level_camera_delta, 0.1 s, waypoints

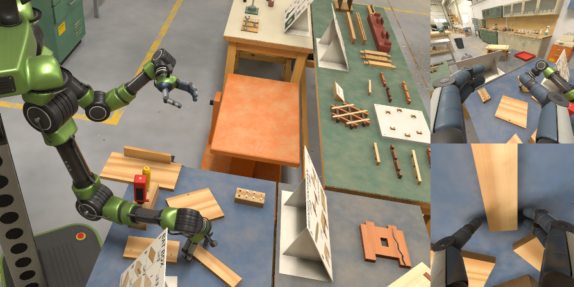R 58 1310 964, 0 100 0, -66 0 -75, 71, tips 0 -45 145, 12 43 146, -12 44 146. L -21 910 1333, 69 15 -71, -72 10 -68, 59, tips 0 38 145, 12 -37 146, -12 -37 146. Base. Camera 2108, 6 64 77, 100 -9 0

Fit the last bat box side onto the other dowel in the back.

R500499500500500499493t500505500i500495500m500495500 L500500500500500502501t500500500 B500500500
